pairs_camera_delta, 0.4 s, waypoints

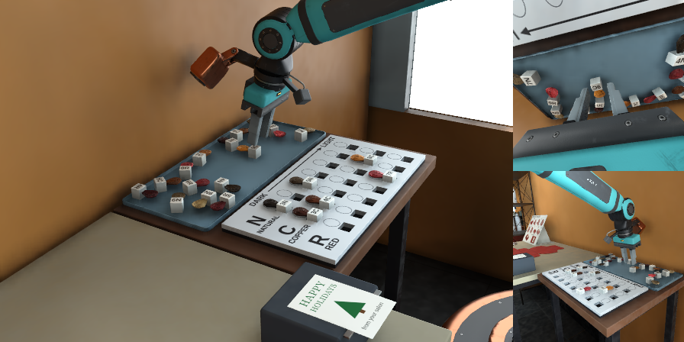R 4 -74 1288, -18 81 56, -51 41 -75, 33. Base. Camera 589, -3 -89 -46

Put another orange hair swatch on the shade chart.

position x=-7 y=+3 z=+15 rotation rx=+0.0 ry=+0.0 rz=+0.1 | base forward=+0 left=+0 turn_left=+0.0
